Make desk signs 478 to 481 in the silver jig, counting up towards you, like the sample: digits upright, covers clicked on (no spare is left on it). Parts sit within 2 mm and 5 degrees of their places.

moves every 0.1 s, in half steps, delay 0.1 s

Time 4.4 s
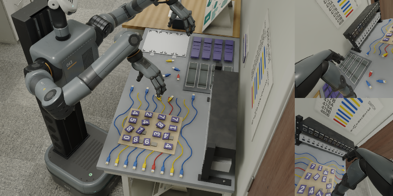C547 R500746498500600501584500445096t517487622i529606624m506607625r482607621e419719449 L536756608500600500417500555096t517513622i529394623m506393625r482393621e466767665

hold
B504500506
B515500521
L502502501 B526501537
B529501542
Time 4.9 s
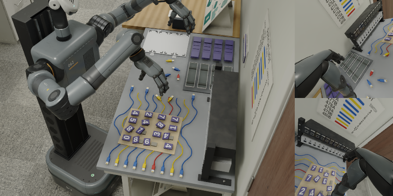C547 R505745500500600500586500448096t517487622i529606624m506607625r482607621e424720448 L537755612500600500415500552096t517513622i529394623m506393625r482393621e465767666

B522501531
B510500513
L489492499
hold
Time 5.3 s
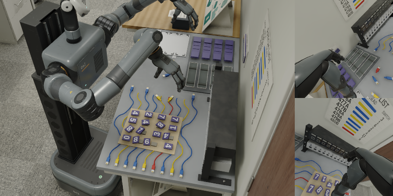C547 R518746505499600500589501455096t517487622i529606623m506607625r482607621e442720447 L541756619500600500411500545096t517513622i529394623m506393625r482393621e463767668

hold
hold
hold
hold
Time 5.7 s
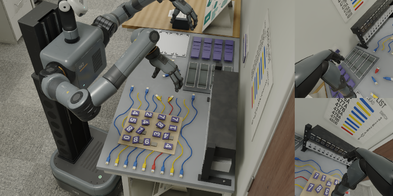C547 R517746504500600501589501455096t517487622i529606623m506607625r482607621e442720447 L541756618500600500411500546096t517513622i529394623m506393625r482393621e464767667

hold
hold
hold
hold
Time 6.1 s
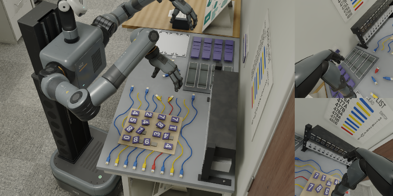C547 R517746504500600501589500455096t517487622i529606623m506607625r482607621e442720447 L540756618500600500411500546096t517513622i529394623m506393625r482393621e464767667

Lm500508500r500502501
Lm500530495r502525501
Li500501500m500552475r505554485
Lm500550455r504558459
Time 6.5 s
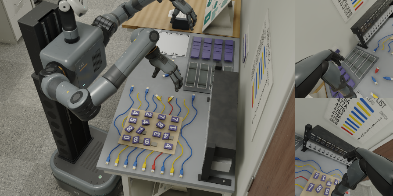C547 R517746505500600501589500455096t517487622i529606623m506607625r482607621e442720447 L540756618500600500411500546085t517513622i529395624m506428617r485424620e464767667

Lm500529459r502536448
Lm500509477
hold
Lm500500498r500500495
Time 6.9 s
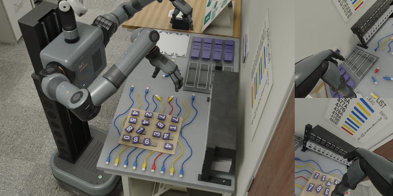C547 R517746505500600500589500455096t517487622i529606623m506607625r482607621e442720447 L540756618500600500411500546071t517513622i529395624m506456576r487460569e464767667

R497500496 L501500503t500497501i499508502r500500498
R488500488500502500500 L511500514500498500500t500492502i499514502
R475500473500504500500 L522500528500496500500t500488501i499515498
R460500457500508500500 L532504544500492500500t500489501i499511495
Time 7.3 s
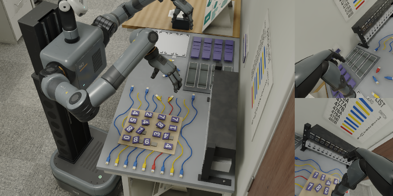C547 R514746502500600500589500453096t517487622i529606623m506607625r482607621e439720444 L543756622500600500410500544056t517505624i528409625m506456575r487459567e464767667

R446500441500512500500 L543512558500488500500t500490497i499510488
R433498427500516500500 L555526572501484498500t500489491i499510487
R426500417499518502500 L558540578501482498500t500488485i500503493
R420500412499520502500 L557562580501482498500t500491489i500500499
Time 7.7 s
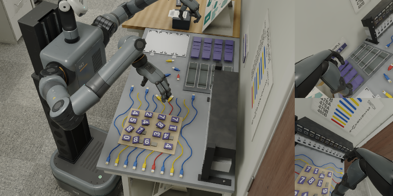C547 R500746486500600500583500444096t517487622i529606623m506607625r482607621e422721435 L555761637500600499406500534034t517489615i527422611m506456575r487460567e464767667

R420500412499520502500 L550578572503480499500t500492501i499508497m500500498r500500499e487514500
R418500411499522502500 L543594560503480499500t500501500i500502497m500500499r500501500e479516501
R418500411499522502500 L533604547501480498500t500497499i500502500r500500499
R419500409501520503500 L524610533501480498500t500501495i500497500m500500501r500500501
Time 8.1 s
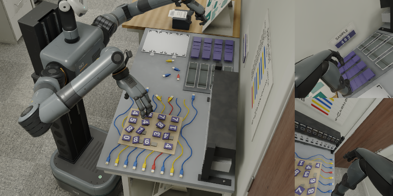C547 R482746466501600500572500431096t517487622i529606623m506607625r482607621e395721431 L564781650499600500402499520028t517484612i527424610m506456574r487460566e461771667

R418498411501520503500 L516608523501482498500t500501496
R418498411499520502500 L509602513501484498500
R420500412500520500500 L506588507501486498500t500501499
R420500412500520500500 L503572504501488498500i500499500
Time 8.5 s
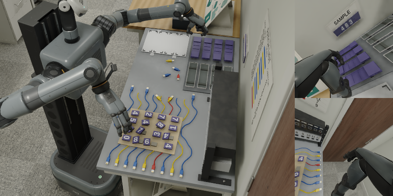C547 R464746446500600501561500421096t517487622i529606623m506607625r482607621e365717441 L567803654500600500400500507029t517485608i527423609m506456575r487460567e457778665

R420500412499522502500e406488573 L501558503501492498500
R419500409499522502500e424496568 L500544500501494498500
R421498410500520500500e439500564 L501530498
R422500412500520500500e454500556 L500516500
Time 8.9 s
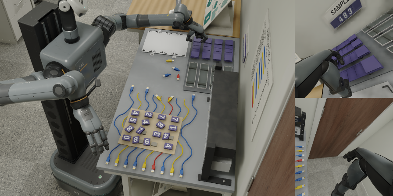C547 R446746426500600501548500412096t517487622i529606623m506607625r482607621e347715457 L567813654500600500400500503029t517485608i527422609m506456575r487460567e455782664

R426500419499520502500e464502545
R435498427497518501500
R442500435498514499500
R452500447500512500500e488516507
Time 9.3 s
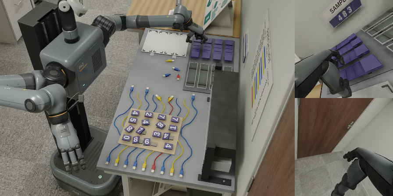C547 R431746410501600500536500407096t517487622i529606623m506607625r482607621e341715465 L567813654501600500400501503029t517485608i527422609m506456575r487460567e455782663

R460500457499510502500e493520497
R473500468
R482500478500502500500
R491498491500502500500 L500500500
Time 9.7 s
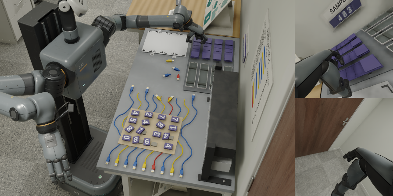C547 R425746403500600500532500405096t517487622i529606623m506607625r482607621e339718465 L567813654501600500400501503029t517485608i527422609m506456575r487460567e455782663

hold
hold
L500502500
L501512498
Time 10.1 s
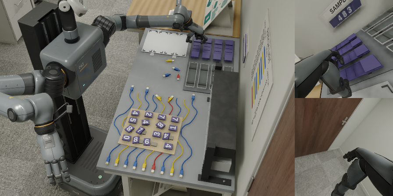C547 R424745402500600500531500405096t517487622i529606623m506607625r482607621e339718465 L567813654501600500400501503029t517485608i527422609m506456575r487460567e455782663

R500500500 L503522495
L503526493500502500500
L503524495
L502520496
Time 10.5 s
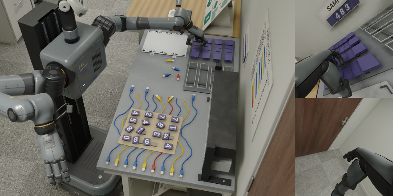C547 R424745402500600500531500405096t517487622i529606623m506607625r482607621e339718465 L568819653501600500400501504029t517485608i527422609m506456575r487460567e455784663

L500516500
R500500500 L500508500
L500502500
hold
hold
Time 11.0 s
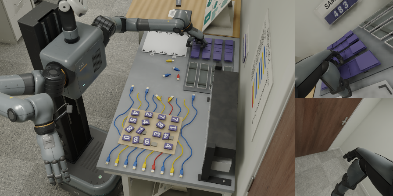C547 R424746402500600500531500405096t517487622i529606623m506607625r482607621e339718465 L568821653501600500400501504029t517485608i527422609m506456575r487460567e455785662

hold
L500502500t500497500i500503500
L502504501t500495500i500505500
Li500501500
Lt500499500i500501500r500500499
L500502500t501497499i500503499m500500498r500500498
L500498500m500500497r500500497
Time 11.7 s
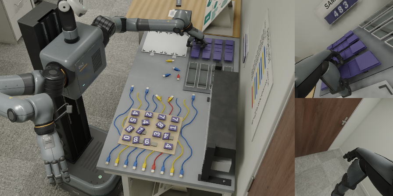C547 R424746402500600500531500405096t517487622i529606623m506607625r482607621e339718465 L568821653501600500400501504026t517483608i527424609m506456575r487460567e455785662

L500486500t501496499i500505499m500500497r500500497
L494472504m500500497r500500497
L472462513t500496499m500500497r500500497
L449466525497498501500t500495499i500505498m500500497r500500497
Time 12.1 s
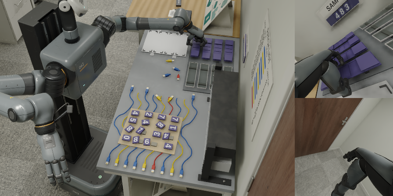C547 R424746402500600500531500405096t517487622i529606623m506607625r482607621e339718465 L567817653501600500400501504025t518482608i527425609m506456571r487460563e455784663

L434482533
L428496535497500501500t500493499i499507498m500500497r500500497
L440512529e437500502
L457524522497500501500m500500497r500499498
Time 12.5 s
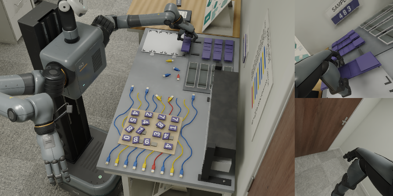C547 R424745402500600500531500405096t517487622i529606623m506607625r482607621e339718465 L551815661501600498400501503025t517482608i527425609m506456567r487460559e439784664

L477526511
L491524505m500499498r500499499
L500516500
R498500499 L501506498m500500499r500499499
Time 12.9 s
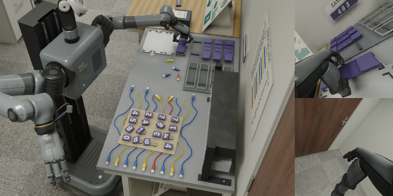C547 R424746402500600500531500405096t517487622i529606623m506607625r482607621e339718465 L548820662500600497400501503026t517482608i527425609m506455564r487458558e435785663

R500500500 L500500500
hold
hold
L501502498499500497500
L499504497
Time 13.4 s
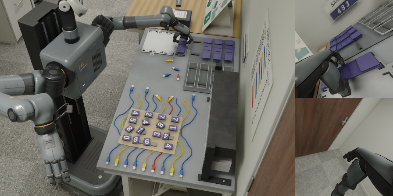C547 R424746402500600500531500405096t517487622i529606623m506607625r482607621e339718465 L548820662501600497400501503025t517482608i527425609m506455564r486458557e435786663

L498504499
L500506500
L500508500
L500508500
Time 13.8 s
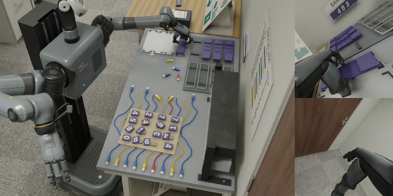C547 R424746402500600500531500405096t517487622i529606623m506607625r482607621e339718465 L548821662502600497400502503025t517482608i527425609m506455564r486458557e435786663

hold
L500502500
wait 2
L500500500t501497499i500503499
L500498500t500500501i500501500
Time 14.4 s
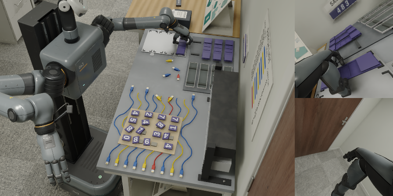C547 R424746402500600500531500405096t517487622i529606623m506607625r482607621e339718465 L548822662501600497400502503025t517482608i527425609m506455564r486458557e435786663

Lt500501500i500499500
L500494500t500502500i500498500
L504484497t500503500i500497500m500500501
L513476495t500502500m500501505r500501505
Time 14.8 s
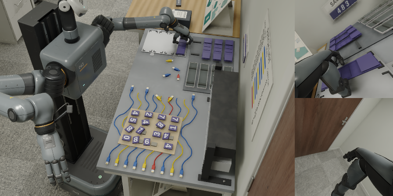C547 R424746402500600500531500405096t517487622i529606623m506607625r482607621e339718465 L548820662502600497400502503028t517484608i527423609m506455564r486458557e435786663

L536470488m500500506r500502506
L559470482502500501500m500500506r500502506
L582478472t501500500m500500506r500501505
L595484467503500499500
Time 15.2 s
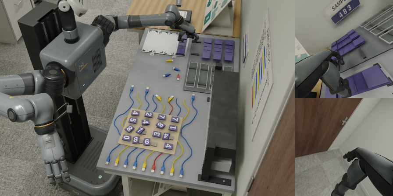C547 R424746402500600500531500405096t517487622i529606623m506607625r482607621e339718465 L561814658501600498400501503029t517485608i527422609m506456572r487460564e448784664

L590492467503500499500m500500503
L580498471r500500501
L566502478503500499500
L552508483
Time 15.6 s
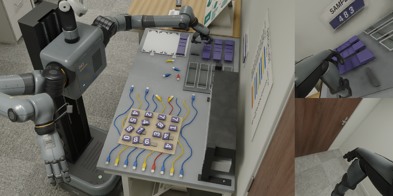C547 R424746402500600500531500405096t517487622i529606623m506607625r482607621e339718465 L578814652500600499400500503029t517485608i527422609m506456575r487460566e466781661

L536516488
L519518493
L506512496
hold
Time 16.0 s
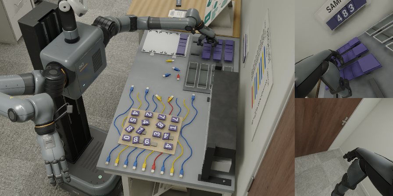C547 R424746402500600500531500405096t517487622i529606623m506607625r482607621e339718465 L584817650501600500400501503029t517485608i527422609m506456575r487460566e470781659

hold
hold
L500510500
L501520498
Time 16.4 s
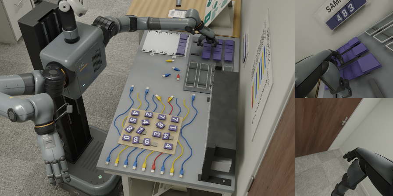C547 R424746402500600500531500405096t517487622i529606623m506607625r482607621e339718465 L584817650501600500400501503029t517485608i527422609m506456575r487460566e470781659

L501520498502500501500
L500514500
L500508500
hold
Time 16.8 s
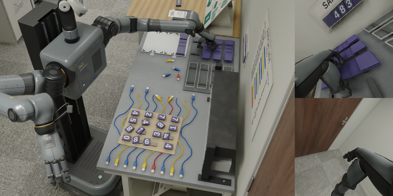C547 R424746402500600500531500405096t517487622i529606623m506607625r482607621e339718465 L584821650501600500400501503029t517485608i527422609m506456575r487460566e470782658

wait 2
L502504501t500495500i500505500
hold
Li500502500
Lt500499499
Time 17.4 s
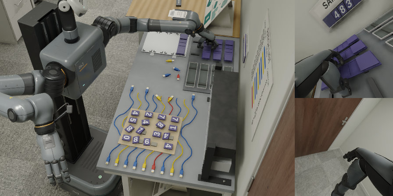C547 R424746402500600500531500405096t517487622i529606623m506607625r482607621e339718465 L584821650501600500400501503026t517483608i527424609m506456575r487460566e470783658

Lt500497499i500503499m500500498r500499498
L500500500m500500497r500500497
L499486502t501496499i500504499m500500497r500500497
L495472502m500500497r500500497
L477458507498500499500t501496499i500505499m500500497
R498500499 L454454514t500495499m500500497r500500497
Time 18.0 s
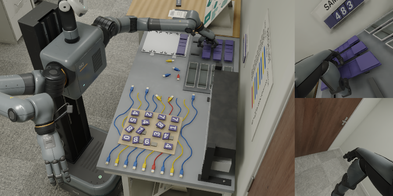C547 R424746402500600500531500405096t517487622i529606623m506607625r482607621e339718465 L584818650501600500400501503025t517482607i527425609m506456571r487460563e470782659

L427462523t500494499i499506498m500500497e435492529
L407476529497500501500i499507498m500500497r500500497
L396486533
L392494533m500500497r500499498
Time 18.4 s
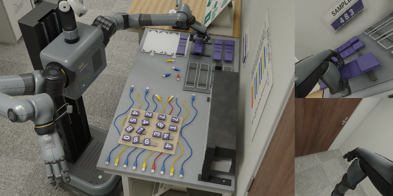C547 R424746402500600500531500405096t517487622i529606623m506607625r482607621e339718465 L566810655502600499400502503025t517482608i527425609m506456567r487460559e451782665

L393502531498500504500
L400506530
L412514527t501493499m500499499r500499499
L425522524497500501500
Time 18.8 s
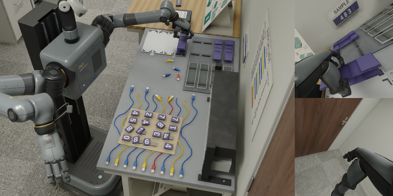C547 R424746402500600500531500405096t517487622i529606623m506607625r482607621e339718465 L543810662501600498400501503025t517482608i527425609m506456564r487459558e429784663

L446530517
L464534510
R500500500 L480534504
L493528501
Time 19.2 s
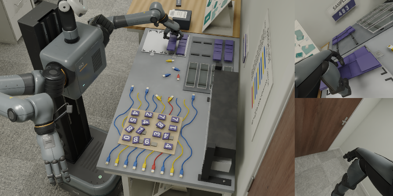C547 R424746402500600500531500405096t517487622i529606623m506607625r482607621e339718465 L533817665501600497400501503026t517482608i527425609m506455564r487458557e420786660

hold
L500504500
hold
hold
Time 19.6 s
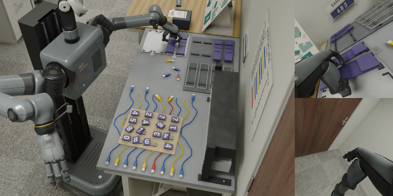C547 R424746402500600500531500405096t517487622i529606623m506607625r482607621e339718466 L532820665501600497400501503026t517482608i527425609m506455564r487458557e420787659

L500502500495502502500
L501504503490502502500
L501506503
L500506500
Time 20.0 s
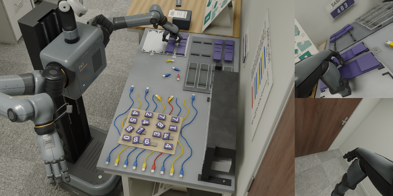C547 R424745402500600500531500405096t517487622i529606623m506607625r482607621e339718466 L532821666500600493400500504026t517482608i527425609m506455564r487458557e421787659

L500506500
L500508500
hold
hold
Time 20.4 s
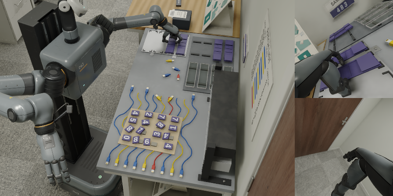C547 R424746402500600500531500405096t517487622i529606623m506607625r482607621e339718466 L532822665500600493400500504026t517482608i527425609m506455564r487458557e421787659

Lt501495499i500505499
L500500500t500498500i500502500
L500498500t500501500i500499500
L501496498t500502500
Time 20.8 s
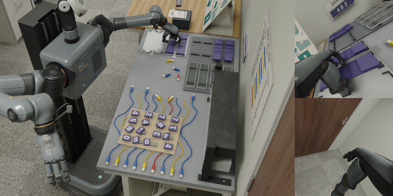C547 R424746402500600500531500405096t517487622i529606623m506607625r482607621e339718466 L532822666500600493400500504026t517482608i527425609m506455564r487458557e421787659

L505484498t500503500i500497500
L512470497i500498500m500501504r500501503
L538462489502500501500m500501507r500501505
L567460480m500501507r500501505
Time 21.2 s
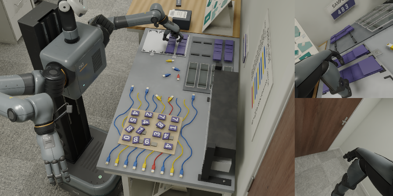C547 R424746402500600500531500405096t517487622i529606623m506607625r482607621e339718465 L536816664500600493400500504029t517485608i527423609m506456568r487459560e425786661

L594470474503500499500m500500506r500501506e589484522
L615480468504500497500m500500504
L622486467505498498500m500500503r500500503
L623492465
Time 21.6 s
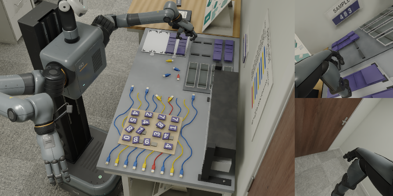C547 R424745402500600500531500405096t517487622i529606623m506607625r482607621e339718466 L560811658499600496400500503029t517485608i527423609m506456574r487460566e448782665

L620498466504500497500r500500501
L617500467504500497500
L609502470504498497500
L595506472504498497500
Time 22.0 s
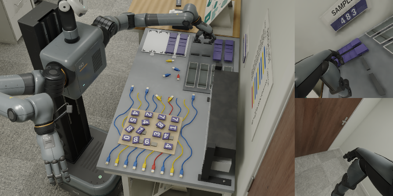C547 R424745402500600500531500405096t517487622i529606623m506607625r482607621e339718466 L585811651499600498400499503029t517485608i527423609m506456575r487460566e473778660

L575514476504500495500
R500500500 L558520481
L536526488
L518528495
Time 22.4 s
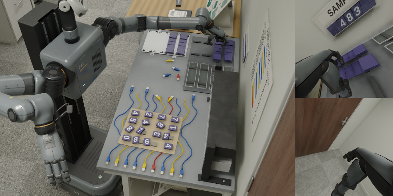C547 R424746402500600500531500405096t517487622i529606623m506607625r482607621e339718465 L599814647501600500400501502029t517485608i527423609m506456575r487460566e485777652

L505520498
hold
hold
hold
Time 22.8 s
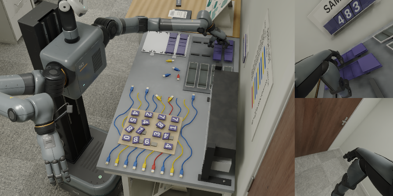C547 R424746402500600500531500405096t517487622i529606623m506607625r482607621e339718465 L599817647501600500400501502029t517485608i527423609m506456575r487460566e485778651

hold
hold
L501500498
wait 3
L500510500502500501500
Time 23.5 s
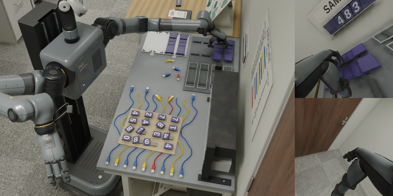C547 R424746402500600500531500405096t517487622i529606623m506607625r482607621e339718465 L599817647501600500400501502029t517485608i527423609m506456575r487460566e485778651

L501518498
L503518499501500503500
L502514501
hold
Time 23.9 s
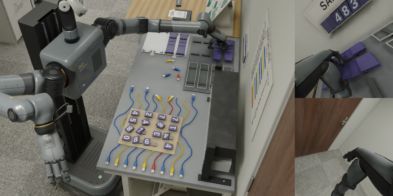C547 R424746402500600500531500405096t517487622i529606623m506607625r482607621e339718465 L600820647500600501400500503029t517485608i527423609m506456575r487460566e486779650

hold
L499504502500502500500
L499506502
L499506502500500500500
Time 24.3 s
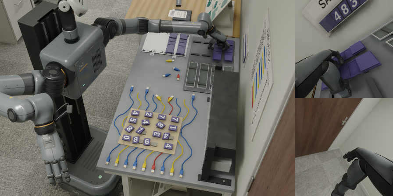C547 R424746402500600500531500405096t517487622i529606623m506607625r482607621e339718465 L600821647501600501400501503029t517485608i527423609m506456575r487460566e486779650

L499506502500500500500
hold
hold
Lt500496499i499505500
hold
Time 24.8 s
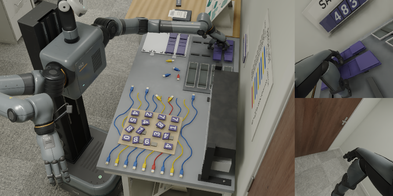C547 R424746402500600500531500405096t517487622i529606623m506607625r482607621e339718465 L600821647501600500400501503029t517485608i527423609m506456575r487460566e485779650

Lt500497500i500500501
Li500501500
Lt501497500i500503499m500500498r500500498
L500500500m500500497r500500497
L497486501t501496499i500505499m500500497r500500497
